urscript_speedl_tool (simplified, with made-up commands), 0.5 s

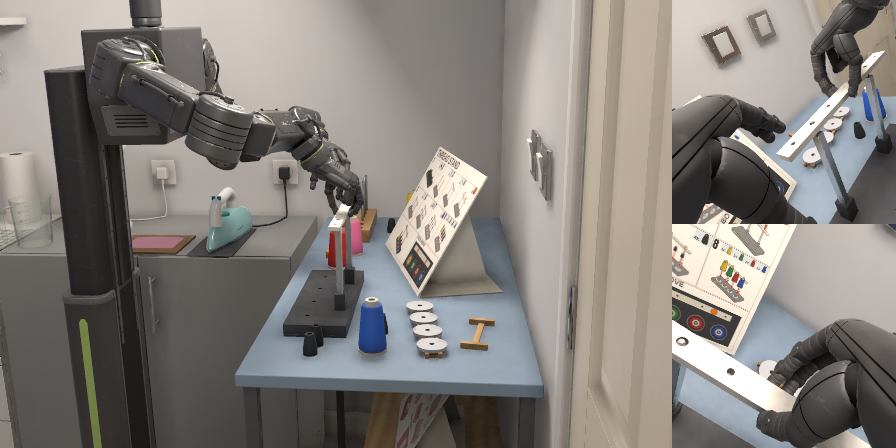R 6 380 1557, 0 98 18, 99 3 -15, 17, tips 13 23 104, 20 52 106, 5 53 105, -9 36 47, -18 35 43. L -29 355 1736, -1 88 -47, -72 32 62, 81, tips 13 11 103, 20 -89 104, 5 -90 105, -8 -34 55, -18 -32 50. Base. Camera 1449, -1 25 97, 100 3 0

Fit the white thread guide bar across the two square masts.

right: speedl(in_tool([-0.003, 0.001, 0.016, 0.00, 0.00, 0.00]), a=5)
right: rq_move(248)
right: set_thumb([0.000, 0.000, 0.000])
right: set_index([0.000, 0.000, 0.000])
right: set_middle([0.000, -0.002, -0.001])
right: set_ring([0.000, 0.000, 0.000])
right: set_little([0.000, 0.000, 0.000])
left: speedl(in_tool([0.000, 0.000, 0.000, 0.00, 0.00, 0.00]), a=5)
left: rq_move(0)
left: set_thumb([0.000, 0.000, 0.000])
left: set_index([0.000, 0.000, 0.000])
left: set_middle([0.000, 0.000, 0.000])
left: set_ring([0.000, 0.000, 0.000])
left: set_little([0.000, 0.000, 0.000])
set_base([0.000, 0.000, 0.000])
